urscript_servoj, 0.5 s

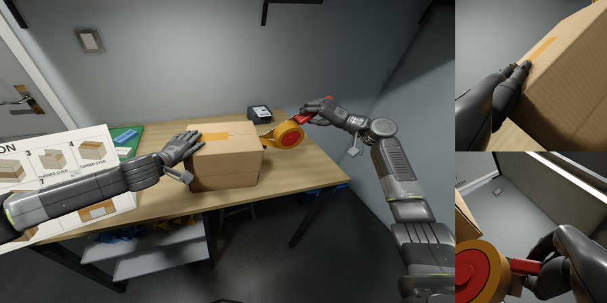R joints 28 51 8 77 121 -55 -85, 573 -444 239, 79 32 -52, 28 56 78, 15, tips 12 30 124, 18 60 124, 4 60 125, -12 53 119, -28 58 108. L joints 80 33 -88 108 23 -47 66, 548 -11 135, 38 -24 -89, -76 47 -45, 30, tips 56 -104 74, 27 -144 96, 4 -154 101, -18 -145 97, -40 -123 85. Torso joints 280. Base. Head -15 38. Camera 99 -25 558, 73 -20 -66, -25 -97 1
servoj([0.4872, 0.8916, 0.1482, 1.3488, 2.1063, -0.9564, -1.4906]) # right
rq_move(215) # right
set_thumb([0.012, 0.030, 0.124]) # right
set_index([0.018, 0.060, 0.124]) # right
set_middle([0.004, 0.060, 0.125]) # right
set_ring([-0.012, 0.053, 0.119]) # right
set_little([-0.028, 0.058, 0.108]) # right
servoj([1.3919, 0.5823, -1.5332, 1.8784, 0.4042, -0.8236, 1.1495]) # left
rq_move(176) # left
set_thumb([0.056, -0.104, 0.074]) # left
set_index([0.027, -0.144, 0.096]) # left
set_middle([0.004, -0.154, 0.101]) # left
set_ring([-0.018, -0.145, 0.097]) # left
set_little([-0.040, -0.123, 0.085]) # left
set_torso([0.280])
set_base([0.000, 0.000, 0.0000])
set_head([-0.2551, 0.6709])

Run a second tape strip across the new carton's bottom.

servoj([0.4842, 0.8534, 0.1701, 1.3624, 2.1412, -0.9333, -1.4481]) # right
rq_move(254) # right
set_thumb([0.028, 0.072, 0.103]) # right
set_index([0.020, 0.044, 0.118]) # right
set_middle([0.004, 0.052, 0.122]) # right
set_little([-0.028, 0.058, 0.109]) # right
servoj([1.3979, 0.5763, -1.5506, 1.8644, 0.4417, -0.8259, 1.1319]) # left
rq_move(187) # left
set_thumb([0.056, -0.104, 0.075]) # left
set_index([0.026, -0.140, 0.100]) # left
set_middle([0.006, -0.148, 0.107]) # left
set_ring([-0.018, -0.141, 0.101]) # left
set_little([-0.039, -0.123, 0.085]) # left
set_head([-0.2553, 0.6725])
